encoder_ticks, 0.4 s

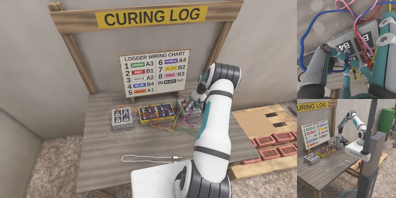R joints 29 61 76 -1 41 -40, 617 -306 112, 1 -2 -100, 98 20 0, 18, tips 0 -17 132, 109 -36 132, 10 13 132, -10 14 132, -106 -34 135. Torso joints 884. Base. Camera 20 171 976, 63 -11 -76, -18 -98 0
2374,2744,2917,2038,2519,1596,18,0,-17,132,109,-36,132,10,13,132,-10,14,132,-106,-34,135,884,0,0,2048

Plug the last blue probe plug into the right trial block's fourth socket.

2375,2732,2915,2046,2541,1588,21,0,-18,133,113,-36,129,11,16,133,-11,15,132,-112,-37,130,884,0,0,2048
